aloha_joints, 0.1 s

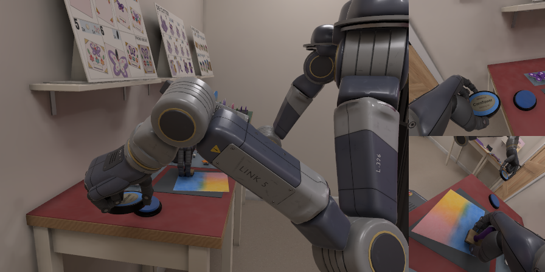R joints 16 36 -25 81 53 -103 -68, 477 -92 839, 0 0 -100, -3 100 0, 26, tips 14 27 124, 24 68 125, 6 68 125, -10 43 56, -22 42 51. L joints 72 35 -45 103 57 -86 15, 482 325 927, 10 -50 -86, -98 -20 0, 41, tips 16 -8 125, 16 -82 125, 6 -45 63, -10 -43 56, -22 -41 51. Torso joints 541. Base. Camera 255 761 1144, 19 -96 -22, -98 -20 1
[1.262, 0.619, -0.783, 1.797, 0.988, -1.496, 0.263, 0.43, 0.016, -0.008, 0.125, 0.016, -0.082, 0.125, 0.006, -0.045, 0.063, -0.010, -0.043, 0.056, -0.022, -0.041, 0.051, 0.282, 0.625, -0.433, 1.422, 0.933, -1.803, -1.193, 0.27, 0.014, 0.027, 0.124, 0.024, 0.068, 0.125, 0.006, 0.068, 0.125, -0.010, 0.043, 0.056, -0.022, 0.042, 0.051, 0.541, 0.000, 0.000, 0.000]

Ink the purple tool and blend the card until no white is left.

[1.240, 0.679, -0.757, 1.736, 0.992, -1.486, 0.263, 0.27, 0.018, -0.041, 0.119, 0.019, -0.050, 0.118, 0.006, -0.045, 0.063, -0.010, -0.043, 0.055, -0.021, -0.041, 0.051, 0.282, 0.623, -0.436, 1.418, 0.929, -1.802, -1.195, 0.12, 0.018, 0.056, 0.113, 0.022, 0.052, 0.121, 0.006, 0.053, 0.119, -0.010, 0.043, 0.056, -0.021, 0.041, 0.052, 0.541, 0.000, 0.000, 0.000]
